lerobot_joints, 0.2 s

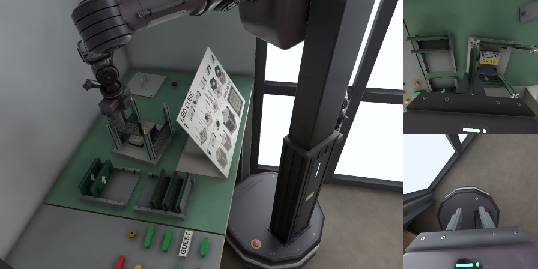R joints -2 15 -128 26 11 -15 -146, -40 -259 591, 0 0 -100, -100 0 0, 40. L joints 46 96 -81 105 -56 -4 128, 295 497 1005, -1 0 -100, 51 -86 0, 11. Torso joints 940. Base. Camera -521 695 1724, 59 -37 -72, -59 -80 -8
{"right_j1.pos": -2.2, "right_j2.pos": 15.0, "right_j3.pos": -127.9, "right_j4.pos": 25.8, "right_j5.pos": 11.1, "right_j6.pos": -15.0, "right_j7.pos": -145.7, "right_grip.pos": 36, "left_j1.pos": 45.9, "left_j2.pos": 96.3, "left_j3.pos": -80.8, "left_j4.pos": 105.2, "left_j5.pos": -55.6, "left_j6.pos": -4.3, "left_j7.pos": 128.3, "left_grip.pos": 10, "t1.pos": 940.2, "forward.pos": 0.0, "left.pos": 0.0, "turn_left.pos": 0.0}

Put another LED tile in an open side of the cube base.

{"right_j1.pos": -2.1, "right_j2.pos": 15.0, "right_j3.pos": -127.9, "right_j4.pos": 25.9, "right_j5.pos": 11.1, "right_j6.pos": -15.0, "right_j7.pos": -145.7, "right_grip.pos": 37, "left_j1.pos": 43.9, "left_j2.pos": 93.3, "left_j3.pos": -82.5, "left_j4.pos": 102.1, "left_j5.pos": -51.9, "left_j6.pos": -5.2, "left_j7.pos": 127.6, "left_grip.pos": 0, "t1.pos": 940.2, "forward.pos": -0.1, "left.pos": 0.0, "turn_left.pos": 0.0}
